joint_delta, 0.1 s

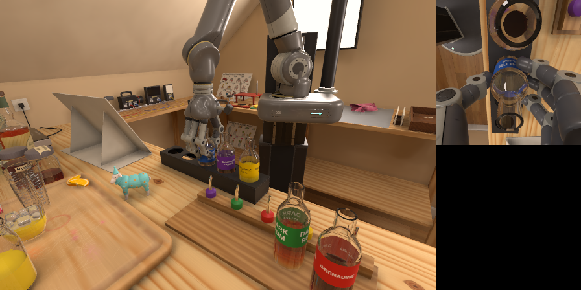R joints 68 16 28 134 -24 38 -14, 336 -253 106, 0 0 -100, 91 -42 0, 50, tips 0 -36 178, 30 20 177, 0 37 178, -30 23 177. Torso joints 878. Base. Camera 947 -42 373, -89 -25 -37, -26 97 -3

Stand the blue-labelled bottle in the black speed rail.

R500500500500500499500486t500501500i500500501m500500501r500500501 B500500500
